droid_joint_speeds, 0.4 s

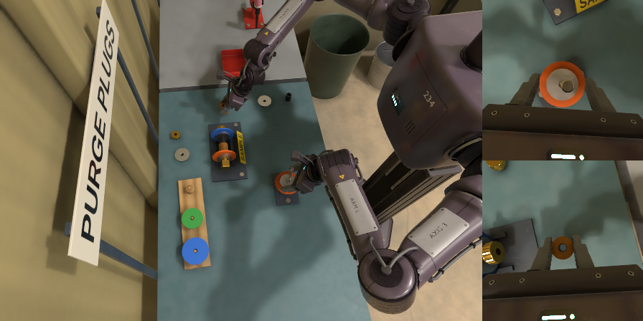R joints 74 64 -103 99 -40 -30 -54, 551 -342 846, 49 -11 -87, -21 -98 0, 30. L joints 82 31 -110 124 -52 -42 -45, 382 6 890, 40 -28 -87, -57 -82 0, 70. Torso joints 767. Base. Camera 615 379 1819, -9 -44 -89, -99 16 1

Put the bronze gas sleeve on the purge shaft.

[0.24, 0.13, 0.18, 0.58, -0.46, 0.01, 0.05, 0.99, 0.22, -0.07, 0.29, -0.27, -0.34, 0.34, 0.28, 0.12, -0.001, 0.000, 0.000, 0.000]
